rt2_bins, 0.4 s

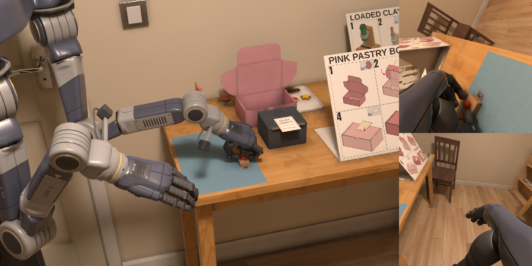R 410 -220 203, 12 43 -89, 99 -12 8, 96, tips 15 -12 123, 21 106 124, 4 106 125, -13 107 122, -28 104 102. L 566 184 13, 6 32 -94, -100 6 -4, 11, tips 17 -29 106, 18 -66 107, 6 -43 74, -10 -40 66, -22 -39 60. Base. Camera 586 -1042 828, -10 86 -51, 99 7 -7

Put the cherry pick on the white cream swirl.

0 128 128 128 128 128 128 0 128 128 128 128 128 128 128 128 128 128 128 128 128 128 128 128 127 127 127 125 128 227 128 128 128 128 128 128 128 128 128 128 128 128 128 128 128 128 128 128
